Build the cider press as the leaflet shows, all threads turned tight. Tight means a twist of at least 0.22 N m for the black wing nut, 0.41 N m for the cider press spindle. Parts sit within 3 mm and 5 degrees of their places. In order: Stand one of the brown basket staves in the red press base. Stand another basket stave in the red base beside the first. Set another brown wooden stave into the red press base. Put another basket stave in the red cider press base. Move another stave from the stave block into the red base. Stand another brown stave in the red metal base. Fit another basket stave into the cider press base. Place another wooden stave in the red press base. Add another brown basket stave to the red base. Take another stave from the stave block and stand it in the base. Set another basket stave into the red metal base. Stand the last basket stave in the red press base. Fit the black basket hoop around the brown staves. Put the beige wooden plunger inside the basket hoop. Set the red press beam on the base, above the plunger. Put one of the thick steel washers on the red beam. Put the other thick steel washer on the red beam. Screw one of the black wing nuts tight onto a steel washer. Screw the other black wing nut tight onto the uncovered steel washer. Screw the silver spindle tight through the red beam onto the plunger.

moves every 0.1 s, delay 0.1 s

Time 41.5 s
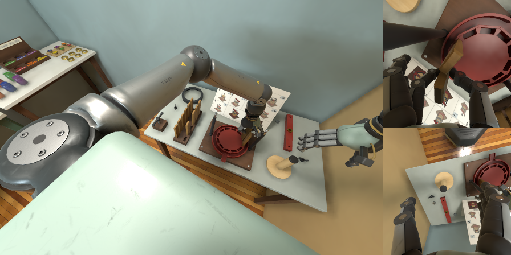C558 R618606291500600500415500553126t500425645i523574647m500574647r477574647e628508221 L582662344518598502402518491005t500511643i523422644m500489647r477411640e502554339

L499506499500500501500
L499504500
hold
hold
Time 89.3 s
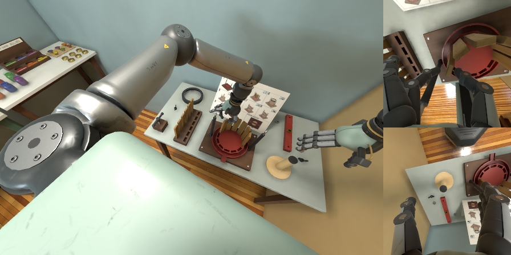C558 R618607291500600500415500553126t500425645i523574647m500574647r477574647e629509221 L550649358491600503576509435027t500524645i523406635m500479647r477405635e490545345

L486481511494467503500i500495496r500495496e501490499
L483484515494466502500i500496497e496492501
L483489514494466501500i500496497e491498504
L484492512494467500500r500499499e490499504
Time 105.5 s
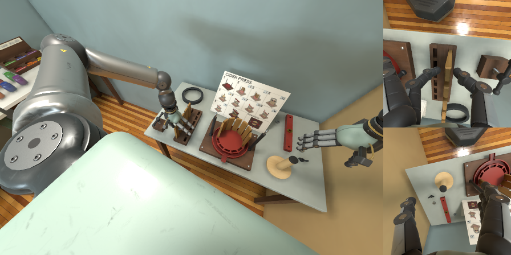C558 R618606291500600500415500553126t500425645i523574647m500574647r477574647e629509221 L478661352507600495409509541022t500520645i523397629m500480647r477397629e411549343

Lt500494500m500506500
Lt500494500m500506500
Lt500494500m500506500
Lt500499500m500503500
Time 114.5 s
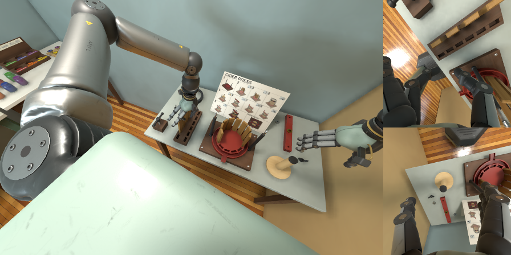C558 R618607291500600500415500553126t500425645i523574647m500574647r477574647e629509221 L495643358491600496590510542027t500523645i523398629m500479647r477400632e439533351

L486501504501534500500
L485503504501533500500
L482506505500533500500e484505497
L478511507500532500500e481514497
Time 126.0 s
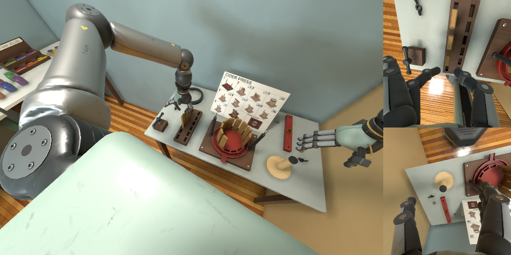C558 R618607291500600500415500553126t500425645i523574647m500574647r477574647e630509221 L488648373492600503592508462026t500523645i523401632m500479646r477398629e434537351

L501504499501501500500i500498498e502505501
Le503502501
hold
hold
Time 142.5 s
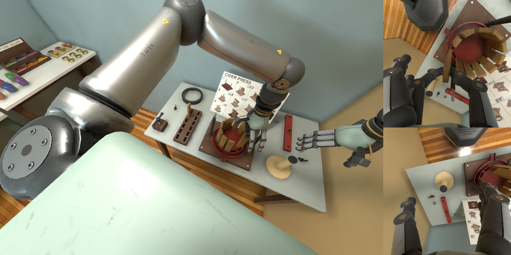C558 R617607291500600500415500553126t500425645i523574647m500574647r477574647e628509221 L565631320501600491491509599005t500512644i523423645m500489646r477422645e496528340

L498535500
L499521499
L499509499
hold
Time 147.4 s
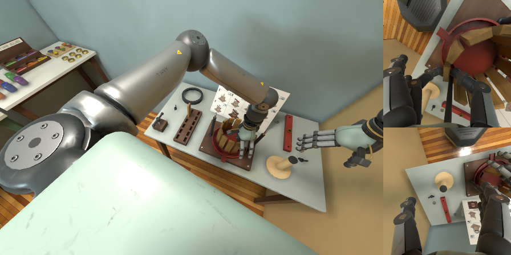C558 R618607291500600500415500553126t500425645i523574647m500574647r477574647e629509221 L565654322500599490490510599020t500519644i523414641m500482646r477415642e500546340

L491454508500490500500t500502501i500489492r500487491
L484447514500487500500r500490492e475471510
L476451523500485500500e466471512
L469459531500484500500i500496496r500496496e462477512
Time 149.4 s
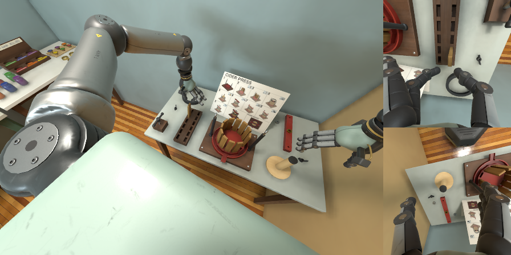C558 R618607291500600500415500553126t500425645i523574647m500574647r477574647e629509220 L497647395508600496410509543026t500523645i523400632m500479646r477401632e440543352

L499515499
hold
L500500499
L500499499
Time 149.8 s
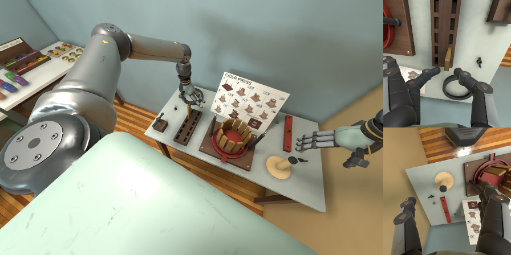C558 R618608291500600500415500553126t500425645i523574647m500574647r477574647e629509221 L497653395508600496409509541026t500523645i523400632m500479646r477401632e441547353

hold
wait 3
L501499498
hold
L500499498
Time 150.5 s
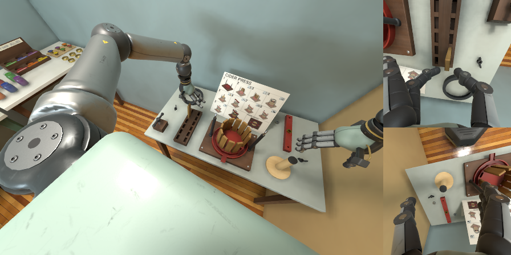C558 R618608291500600500415500553126t500425645i523574647m500574647r477574647e629509221 L497653395508600496409509541026t500523645i523400632m500479646r477401632e441547353

hold
hold
L500508499499500500500
L500518499
L499522499
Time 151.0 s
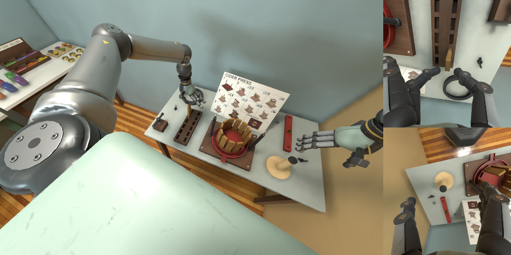C558 R618608291500600500415500553126t500425645i523574647m500574647r477574647e630509221 L497654395508600496409509541026t500523645i523400632m500479646r477401632e442548353

L499518500t500498500i500497497m500501500r500496497
L499512499500500500500t500494500m500504500
L500505498
L500501498t500494500m500504500
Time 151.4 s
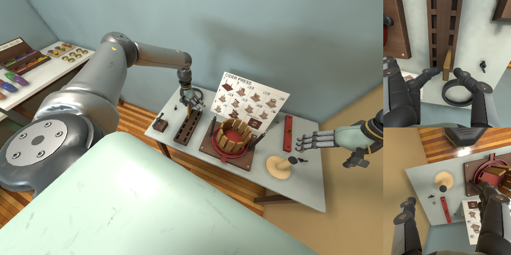C558 R618608291500600500415500553126t500425645i523574647m500574647r477574647e629509221 L497662395508600495409509541024t500521645i523401632m500480646r477399631e444552353

Lt500494500m500504500
Lt500494500m500504500
Lt500494500m500504500
Lt500494500m500504500
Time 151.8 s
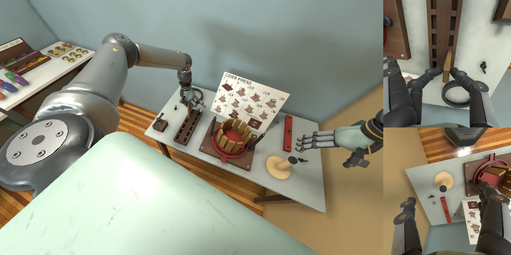C558 R618608291500600500415500553126t500425645i523574647m500574647r477574647e629509221 L497663395508600495409509541012t500514645i523401632m500485646r477398629e445553353

Lt500499499m500501499
L499496499t500490495i500498498m500516493r500503502
L499485499t500482490i500501501m500529484r500505505
L500470499t500476486i500504503m500536478r500506505
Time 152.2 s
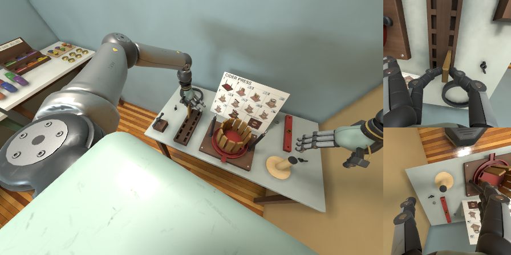C558 R618608291500600500415500553126t500425645i523574647m500574647r477574647e629509221 L497663395508600495409509541008t500512645i523401633m500486646r477398630e444553353

L501456498500502500500i500505504r500506505
L504448496500504500500i500506504r500506505e497471499
L510443493500506500500i500506504m500535479r500507505e503469498
L516442489500507501500i500505503r500507505e507469497
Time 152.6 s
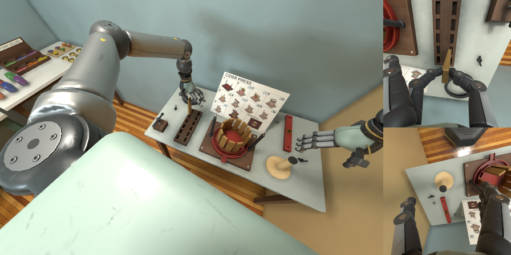C558 R618608291500600500415500553126t500425645i523574647m500574647r477574647e630509221 L498646395508600495410509543005t500510644i523406637m500487645r477405636e441543353

L526446484500508501500i500506504
L536452480500508500500i500506504r500505503
L545464474499508500500
L549473471499507500500e537480497
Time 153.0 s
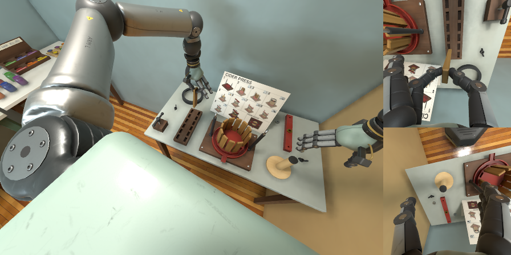C558 R618607291500600500415500553126t500425645i523574647m500574647r477574647e629509221 L509622389507600495416509553005t500510644i523413641m500487645r477412640e444530351

L553481469500507500500i500501500r500503501e543480495
L552486468500506500500e543488495
L552489464500506500500r500503502e542494494
L549490461500506499500i500502501r500505502e540496493
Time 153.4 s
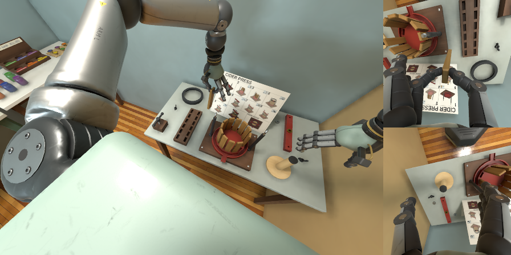C558 R618607291500600500415500553126t500425645i523574647m500574647r477574647e629509221 L531613376506600494422509562005t500510644i523417643m500487645r477416643e460523350

L544490458500506499500i500503502r500504502e536496492
L542489454500507499500e536493489
L538490451500507500500i500502501r500502501e535487485
L536490449500506500500i500500499e535488483
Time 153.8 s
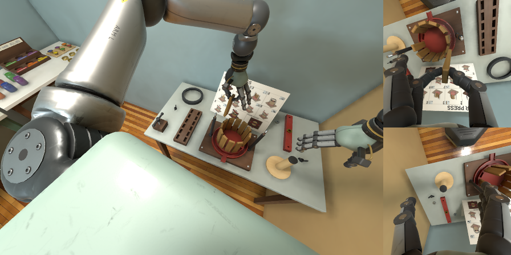C558 R618607291500600500415500553126t500425645i523574647m500574647r477574647e629509221 L551609358506600494428509569005t500510644i523419644m500487645r477421645e476520346

L535493447500507499500e534494484
L535499447499508499500i500501500e535501484
L531510452500508499500i500503501
L528524457500507500500
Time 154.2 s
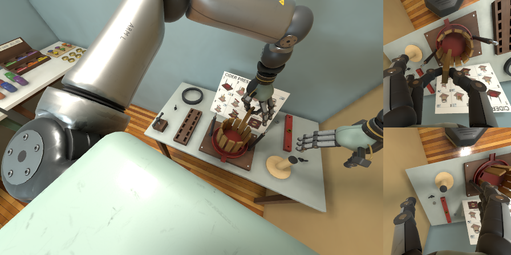C558 R618607291500600500415500553126t500425645i523574647m500574647r477574647e629509221 L565607339505600493435508575005t500510644i523419644m500487645r477422645e490516339

L517542473500505500500
L506555489500503499500
L499559499
L496557501
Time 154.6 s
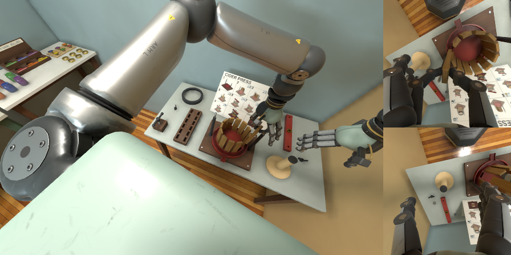C557 R618607291500600500415500553126t500425645i523574647m500574647r477574647e628509221 L575624324504600493442508581005t500510644i523422645m500487645r477422645e501527336

L497543500
L498528499
L499515499
L499505500
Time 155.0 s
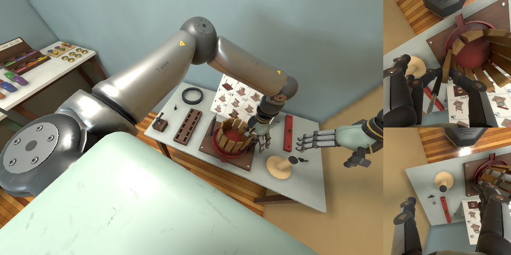C558 R618607291500600500415500553126t500425645i523574647m500574647r477574647e629509221 L575644323505600493442509581005t500510644i523422645m500487645r477422645e504539336

L498500500
hold
hold
hold
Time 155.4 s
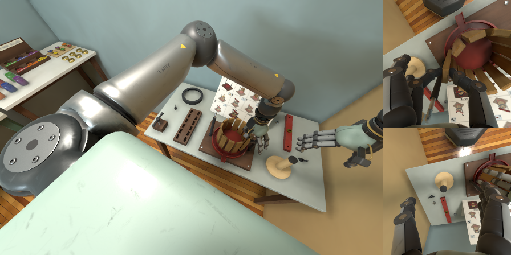C558 R618607291500600500415500553126t500425645i523574647m500574647r477574647e629509221 L575645324505600493442509581005t500510644i523422645m500487645r477422645e504540337

hold
hold
L498499500
hold
hold
L498499500
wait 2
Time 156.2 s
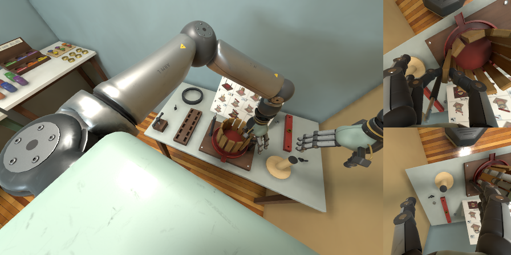C558 R618607291500600500415500553126t500425645i523574647m500574647r477574647e629509221 L575645324505600493442509581005t500510644i523422645m500487645r477422645e504540337

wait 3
L497501501500501500500
L496503503499501500500
L496504504499501500500
L496503503
L497502501
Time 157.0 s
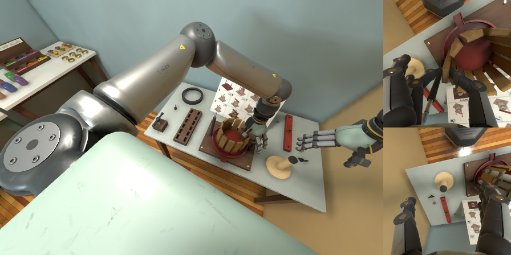C558 R618607291500600500415500553126t500425645i523574647m500574647r477574647e629509221 L574647325505600492443509582005t500510644i523422645m500487645r477422645e503541337

L497501501
hold
hold
hold
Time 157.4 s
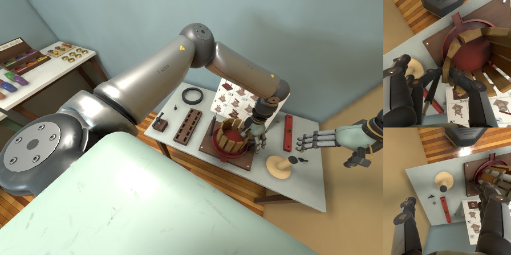C558 R618607291500600500415500553126t500425645i523574647m500574647r477574647e629509221 L574647326505600492444509582005t500510644i523422645m500487645r477422645e503542338

L498502501
L498505501
L498506500
L499507500
L499509500
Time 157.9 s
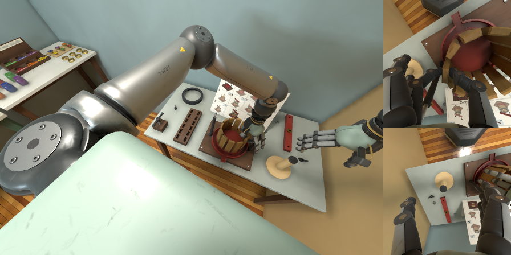C558 R618607291500600500415500553126t500425645i523574647m500574647r477574647e629509221 L573649326505600492444509582005t500510644i523422645m500487645r477422645e503543338

L498511500500501500500
L498511499
L498509499
L498505500t500478488m500536478
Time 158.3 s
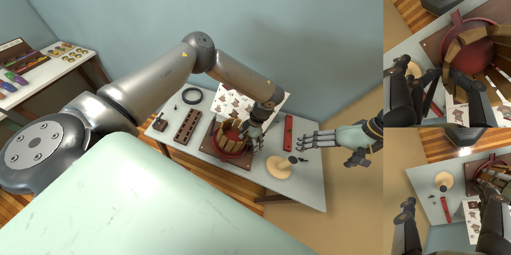C558 R618607291500600500415500553126t500425645i523574647m500574647r477574647e629509221 L573654326505600492444510582005t500510644i523422645m500487645r477422645e504546337

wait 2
Lt500483492m500528485
L499499499t500494497m500510496
Lt500501500m500500501
Lm500499500
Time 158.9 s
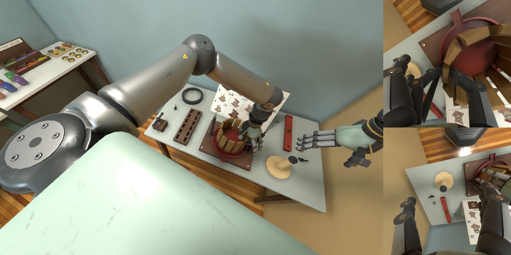C558 R618607291500600500415500553126t500425645i523574647m500574647r477574647e629509221 L574655326505600492444510582007t500511644i523422645m500487646r477422645e504547337

L498499500
L498498500t500501499m500500499
L498490500t500503499m500498499
L499482499t500510500i500492496m500494500r500492496
L499480499t500510500i500486493m500493500r500486492
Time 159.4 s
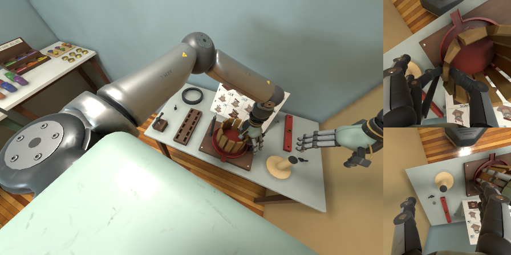C558 R618607291500600500415500553126t500425645i523574647m500574647r477574647e629509221 L573653326505600492444509582012t500514644i523422645m500484646r477422645e504546337

L499483499t500508501i500486492m500495501r500481488
L498489500t500504501i500485490m500499501r500485489
Li500488491r500489492
Li500491493m500501500r500493495
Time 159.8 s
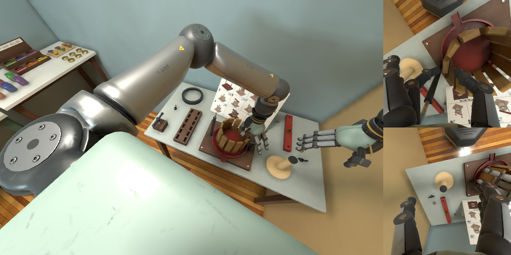C558 R618607291500600500415500553126t500425645i523574647m500574647r477574647e629509221 L573647326505600492444509582026t500522645i523405635m500478647r477403634e503542338

Li500495496r500496497
hold
Lt500507502i500503502m500492502r500503502
Lt500525505i500512509m500476504r500512509
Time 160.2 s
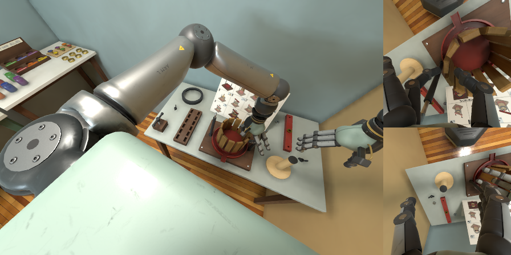C558 R618607291500600500415500553126t500425645i523574647m500574647r477574647e629509221 L573647326505600492444509582026t500523645i523398630m500479647r477398630e503542338

Lt500538504i500522514m500463503r500520513
Lt500543499i500523513m500456498r500523513
Li500517509m500468496r500518509
Lt500521495
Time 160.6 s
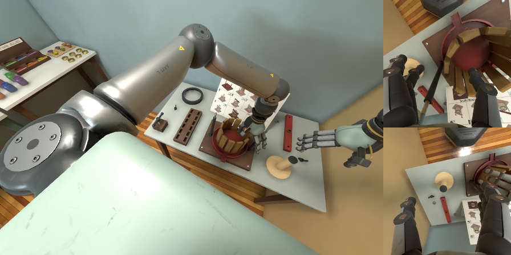C558 R618607291500600500415500553126t500425645i523574647m500574647r477574647e629509221 L573647326505600492444509582105t500560649i523420644m500438650r477419644e503542338

Li500504502m500493498
hold
hold
hold
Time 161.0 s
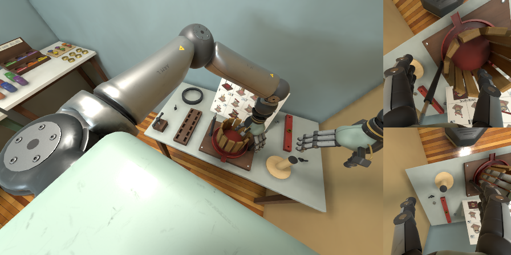C558 R618607291500600500415500553126t500425645i523574647m500574647r477574647e629509221 L573647326505600492444509582126t500574646i523426647m500426647r477426646e503542338

hold
hold
hold
hold
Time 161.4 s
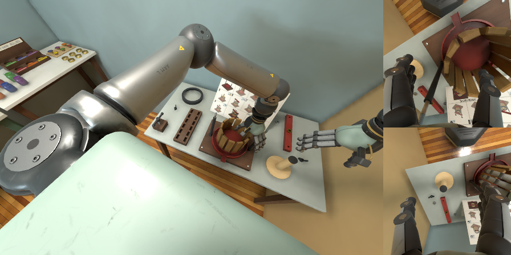C558 R618607291500600500415500553126t500425645i523574647m500574647r477574647e629509221 L573647326505600492444509582126t500575645i523426647m500426647r477426646e503542338

hold
hold
hold
L490486500500497500500t500499500i500502500m500502500r500502500e491490505
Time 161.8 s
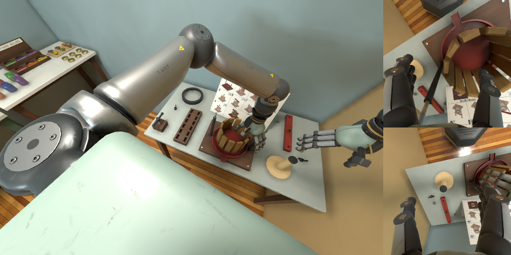C558 R618607291500600500415500553126t500425645i523574647m500574647r477574647e629509221 L573647326505600492444509582126t500575645i523426647m500426647r477426646e503542338

L479475502500493500500t500495500i500505500m500505500r500506500e480482511
L461475504501488500500t500492500i500508500m500508500r500508500e464483519
L446482506501484501500t500490500i500510500m500510500r500510500e452489523
L437489507500483501500t500490500i500510500m500510500r500510500e446493522
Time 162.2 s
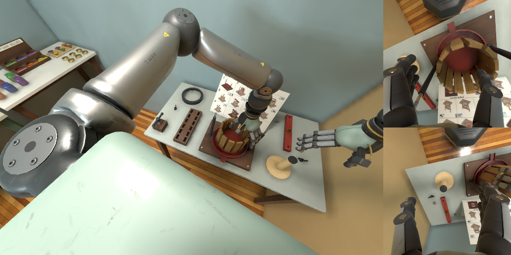C558 R617607291499600500415500553126t500425645i523574647m500574647r477574647e628509221 L561639328505600494434508575118t500569646i523433647m500433647r477433647e493536343

L436494507500484501500t500492500i500509500m500509500r500505500e445495518
L436498508500485501500t500493499i500504499m500503499r500504499
L438499510501486501500i500503500m500503500r500504500
L439500516501486502500t500499501i500503500m500502500r500504500
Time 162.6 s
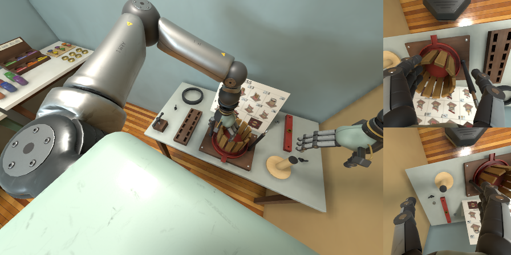C558 R618607291500600500415500553126t500425645i523574647m500574647r477574647e629509221 L535637331506600496418507557100t500560645i523443647m500442647r477441646e469534351

L442500524500485502500t500504500i500501500m500501500r500502500e445499501
L447500534500485502500t500501500m500501500
L454499542500486501500t500496500i500502500m500501500r500502500
L460500548500486502500t500484501i500508501m500507501r500508501
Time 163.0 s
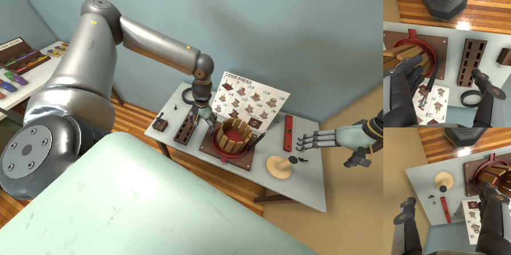C558 R618607291500600500415500553126t500425645i523574647m500574647r477574647e629509221 L511637344505600498407505537099t500561646i523444647m500444647r477444646e444534352

L465501551501486502500t500498499i500499500m500500499r500499500e474503495
L467507552501485502500i500498500m500499500r500498500e481503496
L468515551501484501500t500505499e490509498
L472528545501483502500e497514501
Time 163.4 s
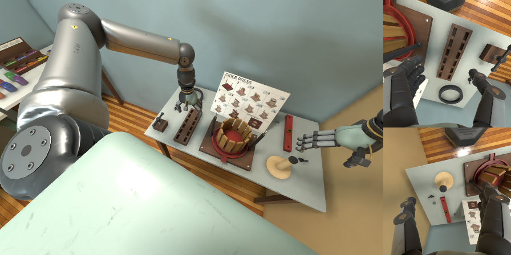C558 R618607291500600500415500553126t500425645i523574647m500574647r477574647e629509221 L496639366503600499401503516093t500556645i523445647m500445647r477445647e430536350

L477539537501482502500e506520504
L482549526501482502500e511525506
L489553517501484501500
L494548508501487501500
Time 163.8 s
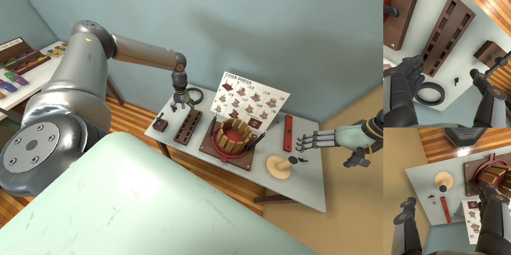C558 R618608291500600500415500553126t500425645i523574647m500574647r477574647e629510221 L487658381501600499401501489095t500557645i523445647m500444647r477445647e430545351

L498536501501491501500
L501517499501496500500
hold
hold
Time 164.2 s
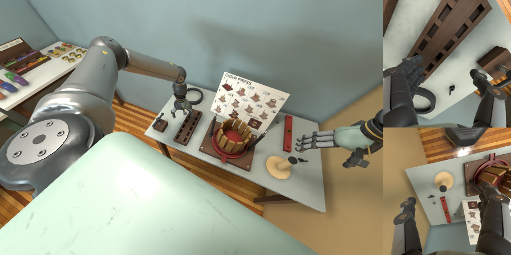C558 R618608291500600500415500553126t500425645i523574647m500574647r477574647e629509221 L486671383500600500402500478095t500557645i523445647m500444647r477445647e435554351

L500499498
hold
hold
hold
L501500498
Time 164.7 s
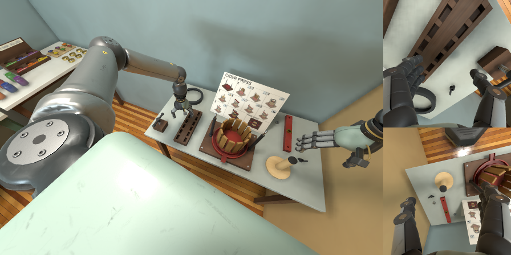C558 R618608291500600500415500553126t500425645i523574647m500574647r477574647e629509221 L486671383500600500402500478095t500557645i523445647m500444647r477445647e435554352

hold
hold
hold
B502501499
B509505496
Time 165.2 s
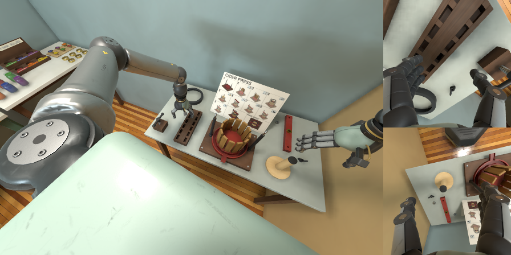C558 R618608291500600500415500553126t500425645i523574647m500574647r477574647e629509221 L487672382500600500402500478095t500557645i523445647m500444647r477445647e435554352

L500499500 B520510492
B530515488
B539519485
B545521482
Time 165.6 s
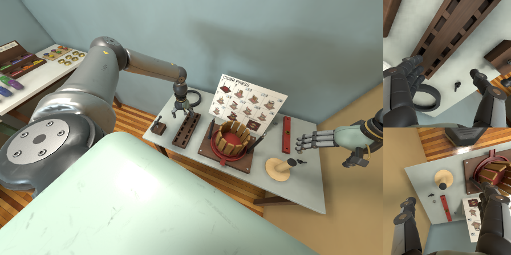C557 R618608292500600500415500553126t500425645i523574647m500574647r477574647e630510224 L487671384500600500402500478095t500557645i523445647m500444647r477445647e436555354

B548522480
B548523480
B546522481
B541519483
